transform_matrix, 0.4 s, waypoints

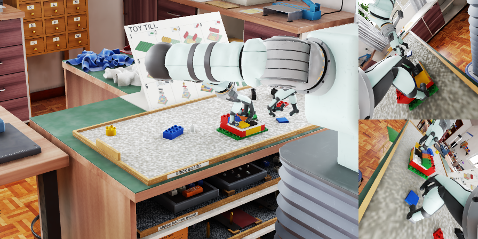R 448 -180 23, 0 0 -100, 41 91 0, 30, tips 13 10 91, 13 68 92, 5 36 62. L 427 8 49, -9 -1 -100, -4 100 0, 18, tips 14 -15 91, 15 -54 93, 5 -38 53. Camera -785 1135 723, 75 -55 -37, -59 -81 1
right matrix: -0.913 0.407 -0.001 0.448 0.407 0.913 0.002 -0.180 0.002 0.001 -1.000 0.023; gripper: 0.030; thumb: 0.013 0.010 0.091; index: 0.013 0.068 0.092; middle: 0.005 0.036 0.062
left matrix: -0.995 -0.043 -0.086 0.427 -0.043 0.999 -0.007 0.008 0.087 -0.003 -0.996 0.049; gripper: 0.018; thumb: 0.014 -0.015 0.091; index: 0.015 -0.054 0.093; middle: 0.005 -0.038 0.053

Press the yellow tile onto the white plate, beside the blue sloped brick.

right matrix: -0.914 0.405 0.001 0.448 0.405 0.914 0.003 -0.180 0.000 0.003 -1.000 0.023; gripper: 0.029; thumb: 0.012 0.010 0.091; index: 0.013 0.069 0.092
left matrix: -0.990 -0.082 -0.111 0.431 -0.083 0.997 0.006 0.003 0.110 0.016 -0.994 0.048; gripper: 0.003; thumb: 0.013 -0.018 0.090; index: 0.016 -0.048 0.090
